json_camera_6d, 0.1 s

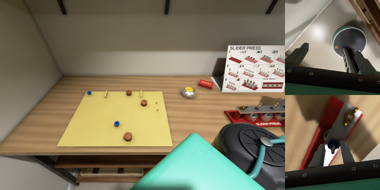R 721 49 578, 0 74 67, 64 52 -57, 35. L -461 189 88, 0 75 66, 80 -40 46, 110. Base. Head -37 42. Camera 528, 0 -75 -66
{"right": {"position": [0.721, 0.049, 0.578], "rotation": [0.770, -0.431, 0.470, 0.638, 0.517, -0.571], "gripper": 0.035}, "left": {"position": [-0.461, 0.189, 0.088], "rotation": [-0.606, -0.527, 0.596, 0.796, -0.399, 0.456], "gripper": 0.110}, "base": [0.000, 0.000, 0.000], "head": [-0.650, 0.726]}

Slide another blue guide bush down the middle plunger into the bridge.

{"right": {"position": [0.715, 0.027, 0.559], "rotation": [0.771, -0.430, 0.471, 0.637, 0.517, -0.571], "gripper": 0.035}, "left": {"position": [-0.461, 0.189, 0.088], "rotation": [-0.606, -0.527, 0.596, 0.796, -0.399, 0.455], "gripper": 0.110}, "base": [0.000, 0.000, 0.000], "head": [-0.647, 0.726]}
